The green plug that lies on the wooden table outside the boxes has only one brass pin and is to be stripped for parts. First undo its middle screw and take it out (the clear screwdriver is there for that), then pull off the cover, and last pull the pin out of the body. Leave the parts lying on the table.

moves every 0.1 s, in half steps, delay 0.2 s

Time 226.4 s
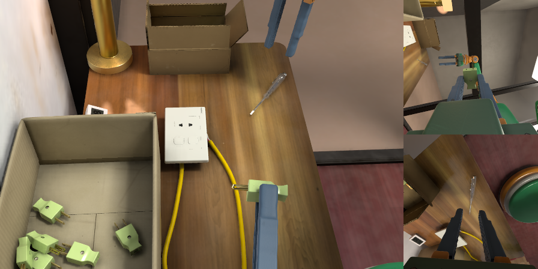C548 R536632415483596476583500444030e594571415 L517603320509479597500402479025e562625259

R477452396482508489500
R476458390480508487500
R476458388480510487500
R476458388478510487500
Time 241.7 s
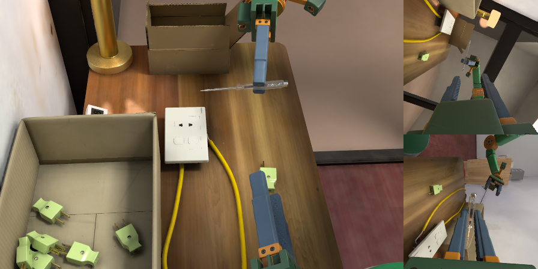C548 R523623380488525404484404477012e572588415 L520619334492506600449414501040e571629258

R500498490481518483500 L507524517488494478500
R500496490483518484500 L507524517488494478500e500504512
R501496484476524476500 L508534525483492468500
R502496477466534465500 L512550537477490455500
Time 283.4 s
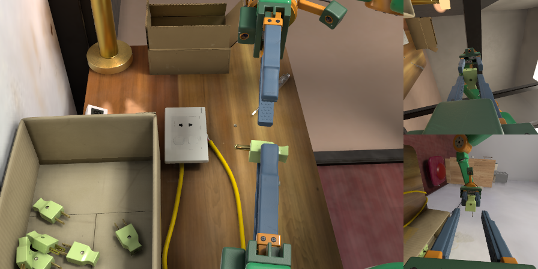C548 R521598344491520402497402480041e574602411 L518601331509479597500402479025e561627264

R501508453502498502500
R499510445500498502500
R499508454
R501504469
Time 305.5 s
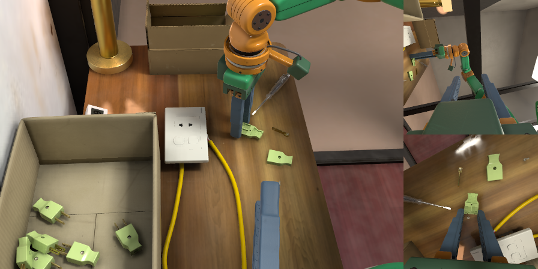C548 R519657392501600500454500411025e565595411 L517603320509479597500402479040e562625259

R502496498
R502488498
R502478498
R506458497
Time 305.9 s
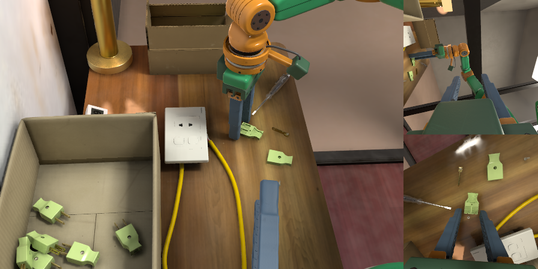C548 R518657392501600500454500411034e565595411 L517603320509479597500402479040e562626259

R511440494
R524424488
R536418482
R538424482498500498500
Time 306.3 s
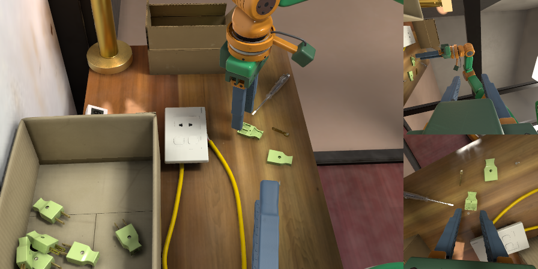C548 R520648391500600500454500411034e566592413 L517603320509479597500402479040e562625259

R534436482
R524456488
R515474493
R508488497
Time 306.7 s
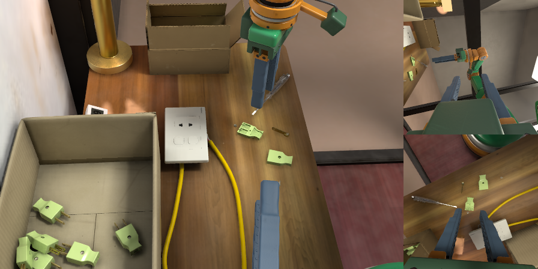C548 R527633388500600500454500411034e568584415 L517603320509479597500402479040e562625259

R506496497
hold
hold
hold
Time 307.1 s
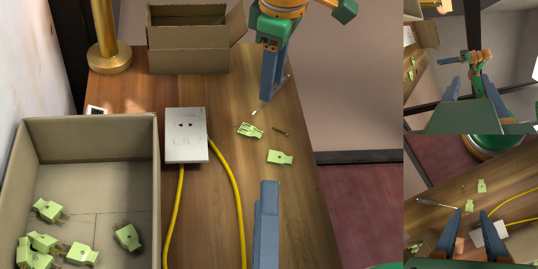C548 R529629387501600500453500411034e569583415 L517603320509479597500402479040e562625259

hold
hold
hold
hold
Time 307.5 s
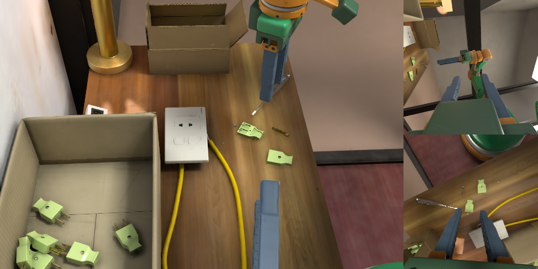C548 R529629387501600499454500411034e569583415 L517603320509479597500402479040e562625259

hold
hold
hold
hold
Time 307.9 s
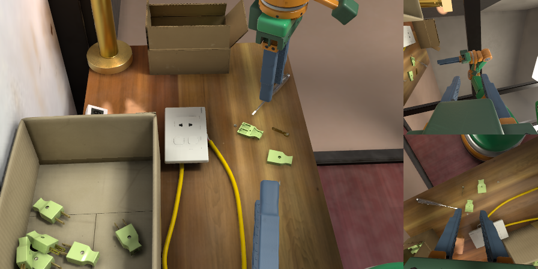C548 R529629387501600499454500411034e569583415 L517603320509479597500402479040e562625259

done
